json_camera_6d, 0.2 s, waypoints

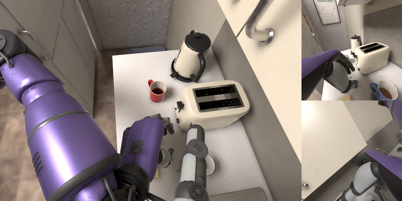R 151 114 224, 55 -52 65, 80 56 -23, 168, tips 26 -19 216, 37 182 218, 7 183 219, -22 184 213, -49 181 180. L 68 150 570, 43 27 86, 8 94 -34, 45, tips 26 -46 218, 37 -118 220, 7 -117 219, -22 -118 213, -48 -122 191. Camera 726, 4 -42 -91
{"right": {"position": [0.151, 0.114, 0.224], "rotation": [0.241, -0.645, -0.725, 0.798, 0.557, -0.230], "gripper": 0.168, "thumb": [0.026, -0.019, 0.216], "index": [0.037, 0.182, 0.218], "middle": [0.007, 0.183, 0.219], "ring": [-0.022, 0.184, 0.213], "little": [-0.049, 0.181, 0.180]}, "left": {"position": [0.068, 0.150, 0.570], "rotation": [0.901, -0.212, -0.378, 0.080, 0.939, -0.335], "gripper": 0.045, "thumb": [0.026, -0.046, 0.218], "index": [0.037, -0.118, 0.220], "middle": [0.007, -0.117, 0.219], "ring": [-0.022, -0.118, 0.213], "little": [-0.048, -0.122, 0.191]}}

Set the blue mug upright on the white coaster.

{"done": true}
